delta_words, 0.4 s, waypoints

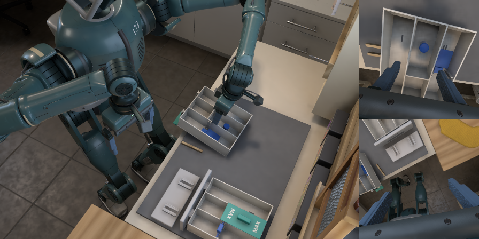R -115 765 512, 0 100 1, -68 1 -73, 110. L 147 998 755, -15 98 10, -54 0 -84, 72. Base. Camera 1108, 0 81 59, 100 0 0

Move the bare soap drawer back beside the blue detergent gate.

R right 0 L left 8 down 38 away 2 tipaway 0 B500500500
